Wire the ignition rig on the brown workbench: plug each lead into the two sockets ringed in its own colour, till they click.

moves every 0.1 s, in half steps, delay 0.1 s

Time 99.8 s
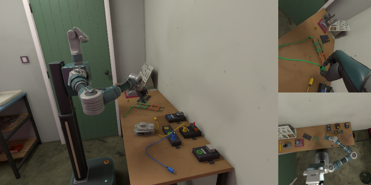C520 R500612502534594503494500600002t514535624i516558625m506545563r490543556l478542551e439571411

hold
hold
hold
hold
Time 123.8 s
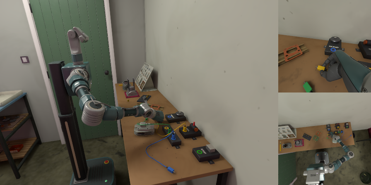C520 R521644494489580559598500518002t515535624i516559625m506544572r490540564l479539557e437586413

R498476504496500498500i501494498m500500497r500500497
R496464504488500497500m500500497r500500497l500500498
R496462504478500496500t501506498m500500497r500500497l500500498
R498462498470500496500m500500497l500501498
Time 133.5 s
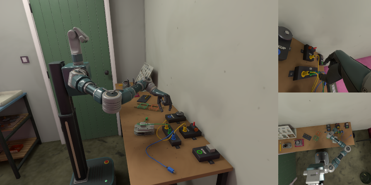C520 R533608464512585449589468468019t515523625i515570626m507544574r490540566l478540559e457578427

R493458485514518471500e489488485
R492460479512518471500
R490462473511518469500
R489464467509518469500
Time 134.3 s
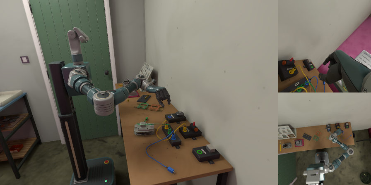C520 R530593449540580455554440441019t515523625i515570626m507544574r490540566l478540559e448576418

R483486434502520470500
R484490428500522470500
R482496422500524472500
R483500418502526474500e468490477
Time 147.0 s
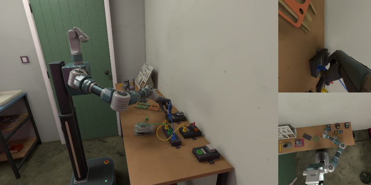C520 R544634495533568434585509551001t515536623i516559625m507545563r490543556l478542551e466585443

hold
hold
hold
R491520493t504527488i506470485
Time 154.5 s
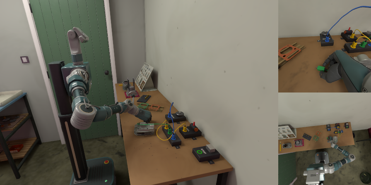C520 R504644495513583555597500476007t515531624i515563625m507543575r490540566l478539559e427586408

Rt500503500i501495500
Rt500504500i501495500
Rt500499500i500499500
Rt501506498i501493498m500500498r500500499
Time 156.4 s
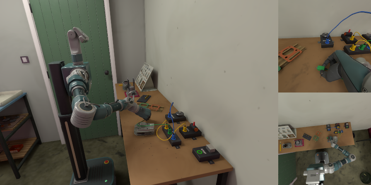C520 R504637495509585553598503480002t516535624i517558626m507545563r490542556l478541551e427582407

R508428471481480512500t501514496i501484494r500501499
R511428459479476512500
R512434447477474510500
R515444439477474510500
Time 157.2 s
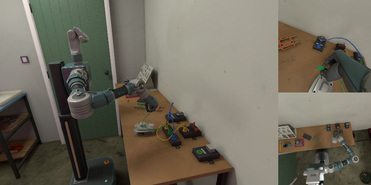C520 R510615468483597519598515513002t515534624i516558625m507545563r490543556l478541551e427570405

R515480421476474500500
R517484421476474498500
R519488421476472494500
R523490422477472492500t502514495i502486495
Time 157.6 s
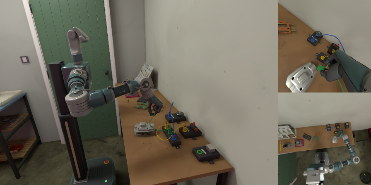C520 R514611449483599499594517530002t515534624i516558625m507545563r490543556l478541551e426568404

R525494422477472492500
R528496424477474490500
R530500426479474486500
R532502426479472484500
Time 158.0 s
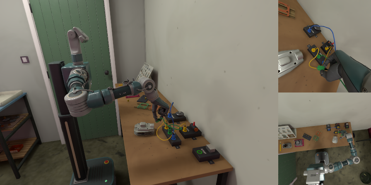C520 R521611431492598480588516545002t515535624i516558625m507545563r490543556l478541551e426568404

R536504427481472484500
R542508431481474482500
R547510438484474481500
R553510442486474479500
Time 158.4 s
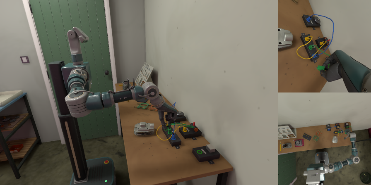C520 R531613415510594467579513560002t515535624i516558625m507545563r490543556l478541551e427569405

R562512451486474477500
R569514462486474477500e540522523
R574514476488476475500e548520528
R577512486492476473500e553528537
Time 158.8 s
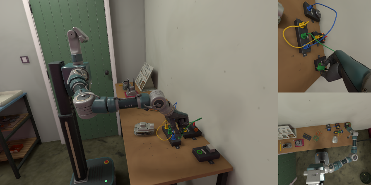C520 R547616406532587463568506573002t515535624i516558625m507545563r490543556l478541551e435573409

R577518490494476473500
R573528492494478473500t501515495i503484494
R552536496494480475500
R528542498496484480500
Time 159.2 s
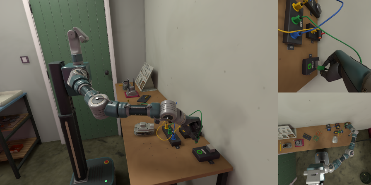C520 R564622404553578468555497584002t515535624i516558625m507545563r490543556l478541551e448581419

R508538499499488484500
R498528500499494490500
R494516501499498494500
R496508506
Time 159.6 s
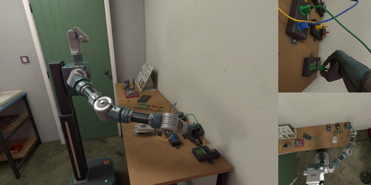C520 R566629403561573470550494587002t515535624i516558626m507545563r490543556l478541551e449585422

R496502504
hold
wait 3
R496496504
R494496505
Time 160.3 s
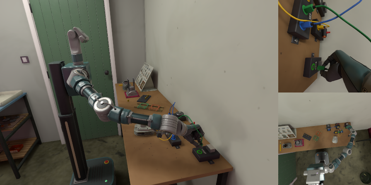C520 R566629403562573470549493587002t515535624i516558626m507545563r490543556l478541551e449586422

hold
R494496503
hold
hold
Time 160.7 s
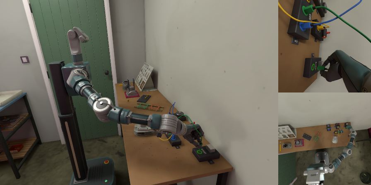C520 R566629404562573470549494587002t515535624i516558626m507545563r490543556l478541551e448586422

R494502503504500498500
R494506503508500499500
R494508501
R494508503
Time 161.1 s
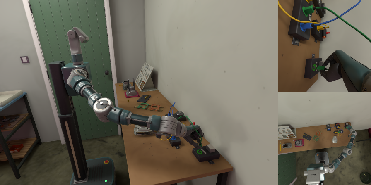C520 R565631404562574473549490586002t515535624i516558626m507545563r490543556l478541551e449587423

R494512501
R494512500
R494510500
R494512501
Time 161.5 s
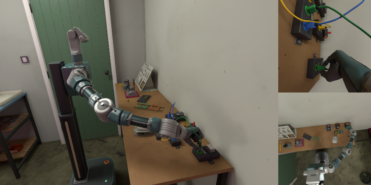C520 R565633403562573473549490586002t514535624i516558626m507545563r490543556l478541551e450588424

R494510501
hold
R494506500500500500500
R494506501
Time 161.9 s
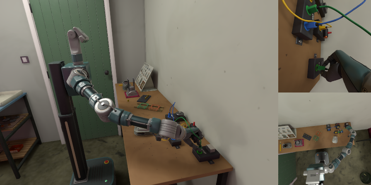C520 R565633403563573473549489586002t514535624i516558626m507545563r490543556l478541551e450588424

hold
hold
hold
R494512500492500505500t504522492i504477490
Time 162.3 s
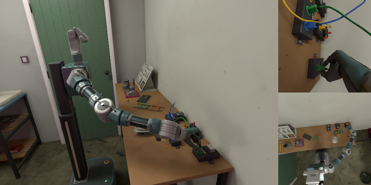C520 R565634404563573474549489586002t514535624i516558626m507545563r490543556l478541551e450588424

R494518500485500509500t504525490i505474488
R492520499483500511500
R492522497485500511500i505473488
R493520493489500509500
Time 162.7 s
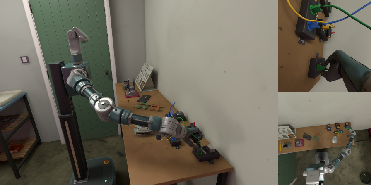C520 R565635404559573467549500587001t514536624i516559626m507545563r490543556l478541551e450587424

R492518495491500507500
hold
hold
hold
R491522491t504528487i506469484
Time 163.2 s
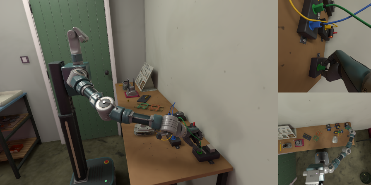C520 R565635404558573465549503587000t514536624i516559626m507545563r490543556l478541551e451587425

R491524491t505529487i507468484
R491526489
Rt505528487
hold
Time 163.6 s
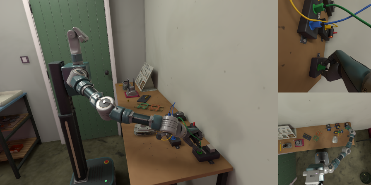C520 R565635404559573465549503587000t513537623i516559626m507545563r490543556l478541551e451587425

hold
R492514495
R494504500
R496496502
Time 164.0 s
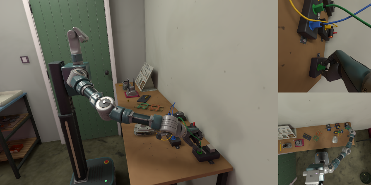C520 R565635404558574465549503587000t514537624i516559626m507545563r490543556l478541551e451587424

R496490504
hold
R494492501
hold
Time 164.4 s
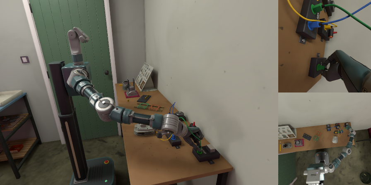C520 R565635404557574464549504587000t515536624i516559626m507545563r490543556l478541551e450586423

hold
R494496501t501516494i503483493
R494498501t499500500i500500501
Rt500499500i500501500
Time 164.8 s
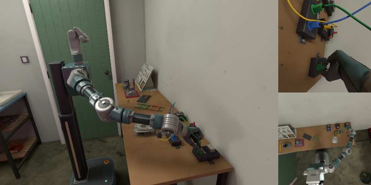C520 R565635404557574464549505587002t515536624i515560626m507545563r490543556l478541551e450586423

Rt500499500i500501500
Rt500498500i500501499
Rt500501499i500498499
R490496505t500495500i499504499m500500501r500500501l500500501
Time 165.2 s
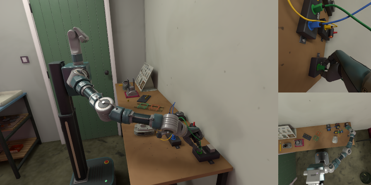C520 R565635404557574464549505587005t515534624i515562626m507545563r490543556l478541551e450586423

R483492509t500490500i500510499m500500502r500500503l500499503
R471490510t500490501m499499507r500499503l501497504e470494471
R459490513i500505500m499499505r500498506l501498505
R443490507m500500506r500499504l500499503
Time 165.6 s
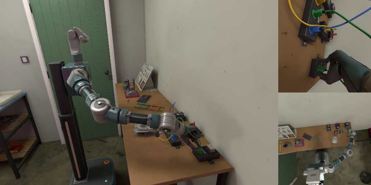C520 R560633405557574464549505587019t515524625i515571625m506543569r490541560l479539555e442585416

R431490504t500499500m500500505r500500504l500500502
R424490502m500499503r500500502l500500502
R422490502m500500502r500500502
R422486502r500500502l501500502
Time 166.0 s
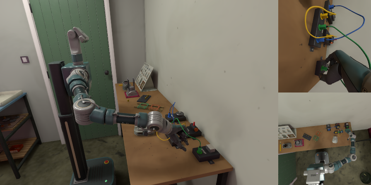C520 R544632405557574463549505587019t515523625i515571625m506543573r490541564l478539558e426577405

R424482502m500501501
R424476498r500499501l500500501
R426474496r500499501l500500501
R436474497
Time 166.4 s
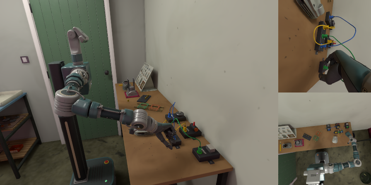C520 R528627404557574464549505587019t515523625i515571625m506544574r490540566l479539559e413560400

R448478498
R462482499
R474488500
R484494501
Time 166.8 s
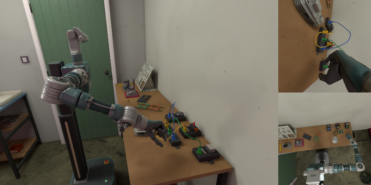C520 R519624404557574464549504587019t515523625i515571625m506544574r490540566l479539560e407549399

R494498501
hold
hold
hold
hold
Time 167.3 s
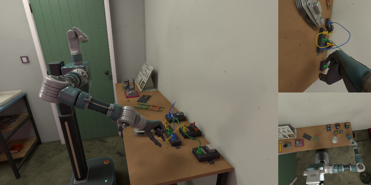C520 R518624403557574464549505587019t515523625i515571625m506544574r490540566l479539560e407549399

R500498502
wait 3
R500498504
hold
hold
R498498502
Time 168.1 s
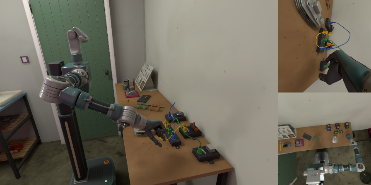C520 R519624404557574464549505587019t515523625i515571625m506544574r490540566l479539560e407549399

hold
hold
hold
hold
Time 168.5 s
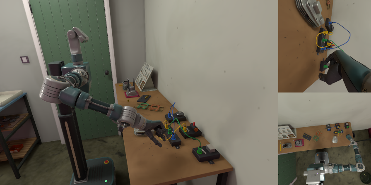C520 R519624404557574464549505587019t515523625i515571625m506544574r490540566l479539560e407549399

hold
hold
hold
hold
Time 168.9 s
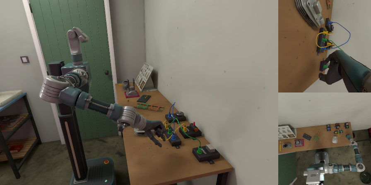C520 R519624404557574464549505587019t515523625i515571625m506544574r490540566l479539560e407549399

done
